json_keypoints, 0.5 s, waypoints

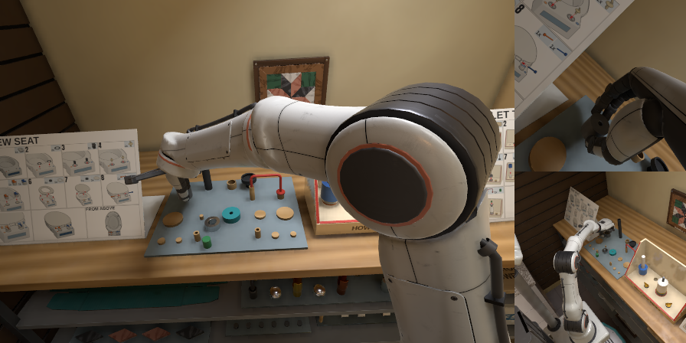R 619 452 72, 24 8 -97, 92 30 26, 36, tips 21 37 176, 34 95 178, 9 95 177, -14 59 81, -31 59 73. Base. Camera -14 215 531, 84 1 -54, -2 -100 -5
{"arm": {"points": [589.4, 441.7, 188.3, 592.7, 442.9, 65.1, 644.4, 460.1, 79.5], "thumb": [21.3, 37.4, 176.3], "index": [33.6, 95.1, 177.8], "middle": [9.3, 95.1, 177.1], "ring": [-14.3, 58.7, 80.6], "little": [-30.7, 59.1, 73.0]}, "base": [0.0, 0.0, 0.000]}

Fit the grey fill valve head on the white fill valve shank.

{"arm": {"points": [563.3, 334.9, 250.7, 572.7, 338.2, 129.3, 610.4, 352.4, 139.8], "thumb": [23.5, 55.4, 172.1], "index": [32.7, 86.5, 175.6], "middle": [9.0, 86.8, 174.5], "ring": [-14.3, 60.6, 79.0], "little": [-30.2, 59.2, 72.2]}, "base": [0.1, 0.1, 0.000]}
